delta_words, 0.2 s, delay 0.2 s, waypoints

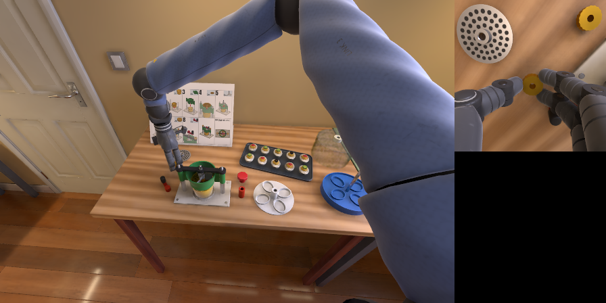R -231 572 559, 0 100 0, 51 0 -86, 18, tips 0 -21 177, 15 20 178, -15 20 178. Base. Camera 620, 0 67 74, 100 0 0

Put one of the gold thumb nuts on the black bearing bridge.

R right 10 up 80 near 30 ccw 9 close 14t500509497i500493498m500494498 B500500500
